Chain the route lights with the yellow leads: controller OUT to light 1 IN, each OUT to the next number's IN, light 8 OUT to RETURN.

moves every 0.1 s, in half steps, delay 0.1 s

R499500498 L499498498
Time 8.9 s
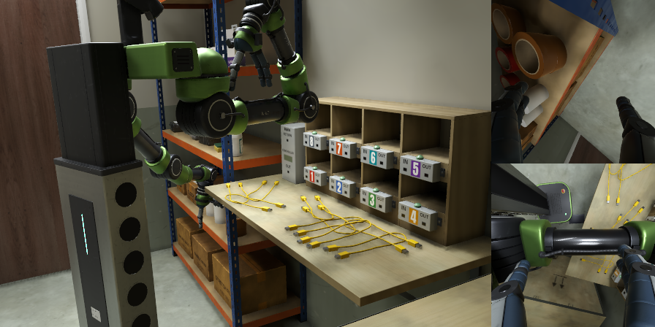C513 R501514554500600500566500575126t500425646i512574647m488574647e538535592 L446681751517588545438545436126t500575645i512426647m488426647e414596662

L488496491501504502500
L469494481500510503500
R499498496 L440492465500518507500
L413488452502526509500
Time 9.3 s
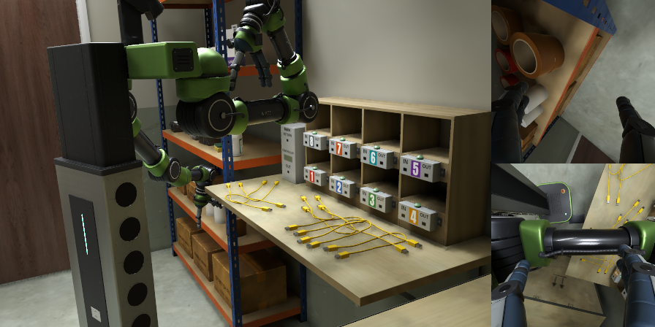C513 R501514554500600500566500575126t500425646i512574647m488574647e538535592 L443681749518588544436544438126t500575645i512426647m488426647e413598660

L395488441503530510500
L385486435501534512500
L389488437501534512500
L402488445501530512500
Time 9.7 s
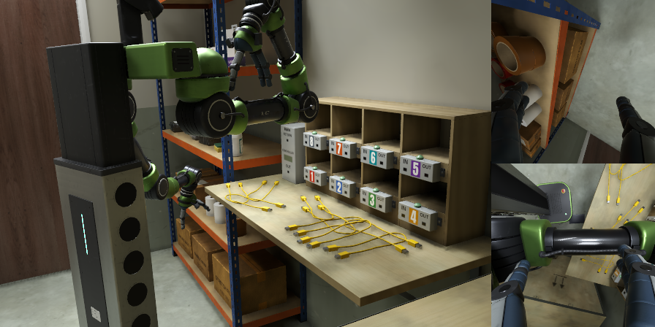C513 R500514554500600500566500575126t500425646i512574647m488574647e538535592 L426679740520589541423541451126t500575645i512426647m488426647e403611645

L421492456502524509500
L443492470500516507500
L466496480501510504500
hold
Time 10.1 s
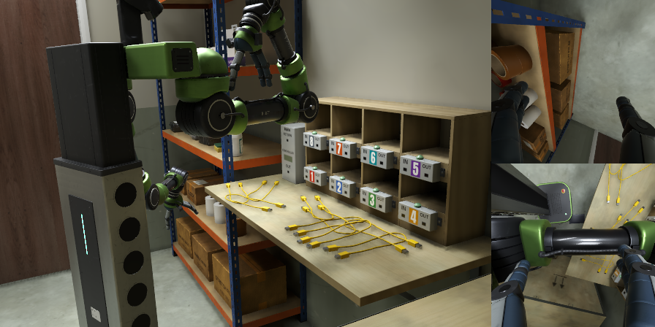C513 R501514554500600500566500575126t500425646i512574647m488574647e538535592 L412678733522590539415537462126t500575645i512426647m488426647e396618634

L494500495501502502500
hold
L499498498
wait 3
L500496497
hold
hold
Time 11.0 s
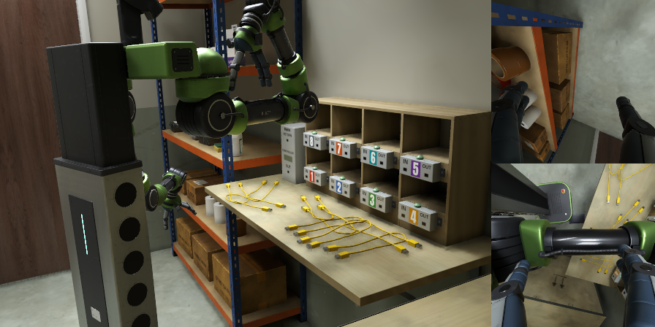C513 R501514554500600500566500575126t500425646i512574647m488574647e538535592 L411678732521590539414536464126t500575645i512426647m488426647e395618632

hold
L499496498
R499494498 L499492498
R499484498e498488501 L499482498e501484504
R499472498e500476500 L499470498e501470504
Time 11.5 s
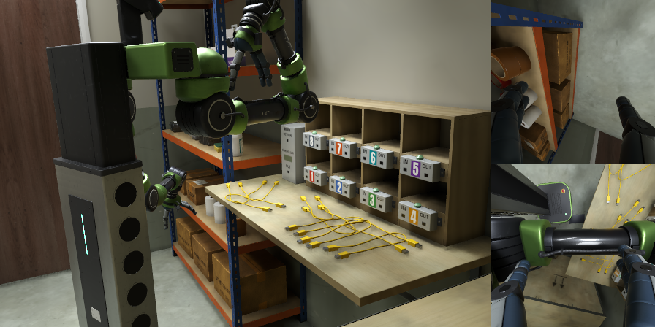C513 R501513554500600500566500575126t500425646i512574647m488574647e538535592 L411677732521590539414536464126t500575645i512426647m488426647e395618632

R499460496e500462500 L499458498e501454504
R499450496e500454500 L499448498e501448504
R499438496e500442500 L499438498e501446504
R498434497e500438500 L499434498e502446503
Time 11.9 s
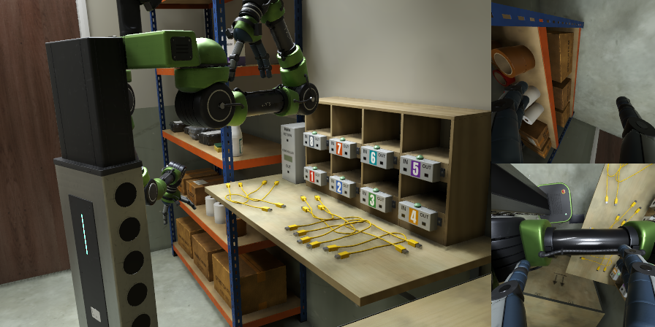C513 R501506554500600500566500575126t500425646i512574647m488574647e538529592 L411670732521590539414536464126t500575645i512426647m488426647e395612632

R498438497e500442500 L499438498e502446503
R499444498e500448500 L500444497e502446503
R500448497e500452500 L500446497e502446503
R500448497e500452500 L500444497e502446503
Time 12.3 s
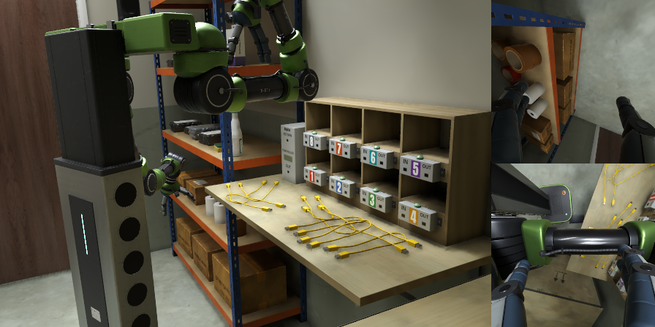C513 R500495554500600500566500575126t500425646i512574647m488574647e538518592 L411659732521590539414536464126t500575645i512426647m488426647e395603632

R499448496e500452500 L499446498e501446504
R498446497e498450501 L499446498e501446504
R498448497e498452501 L499448498e501446504
R499448498e498452501 L500446500e501446504
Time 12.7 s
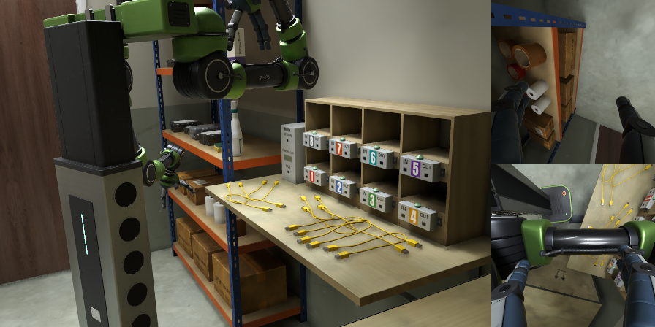C513 R501486554500600500566500575126t500425646i512574647m488574647e538509592 L411650732521590539414536464126t500575645i512426647m488426647e395594632

R500446497e500452500 L500444500e501446504
R500448497e500452500 L500446497e501446504
R499448496e500452500 L500446497e501446502
R499450496e500452500 L500448497e501446502
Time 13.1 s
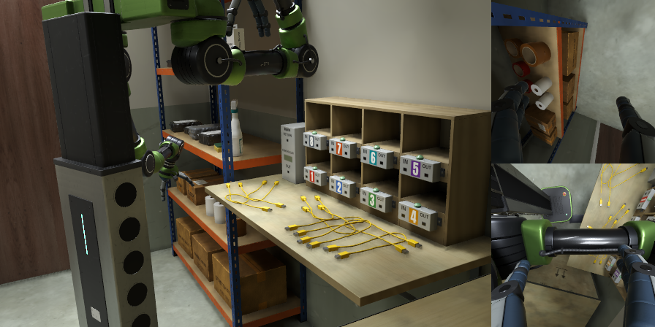C513 R501477554500600500566500575126t500425646i512574647m488574647e538500592 L411641732521590539414536464126t500575645i512426647m488426647e395585632

R498446497e500450500 L499446498e501446504
R498446497e500450500 L499444498e501446504
R498446497e498450501 L499446498e501446504
R499448496e500452500 L499446498e501446504
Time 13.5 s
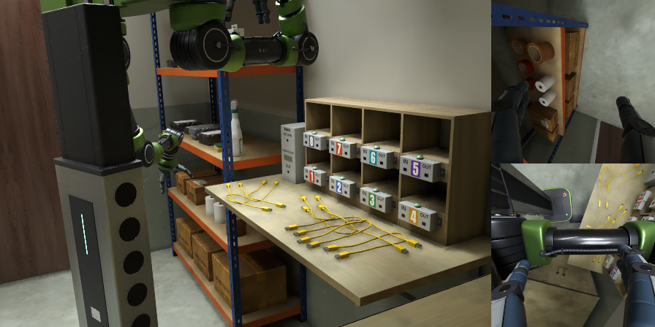C513 R500468554500600500566500575126t500425646i512574647m488574647e538491592 L411632732521590539414536464126t500575645i512426647m488426647e395576632

R500448497e500452500 L499446498e501446504
R500450497e500454500 L499448498e501446504
R500458497e498462501 L500456497e502446503
R498470497e498474501 L500468497e502456503
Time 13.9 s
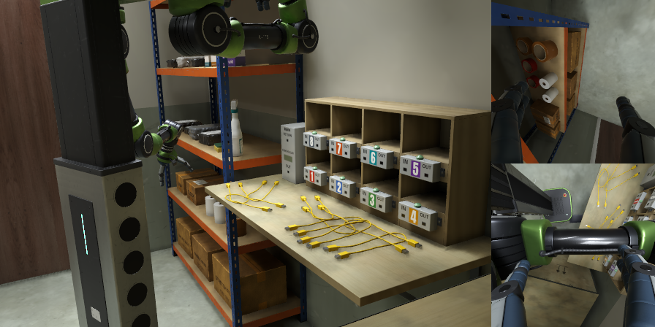C513 R501460554500600500566500575126t500425646i512574647m488574647e538482592 L411623732521590539414536464126t500575645i512426647m488426647e395567632

R498482497 L500482497e502472503
hold
hold
L499496498
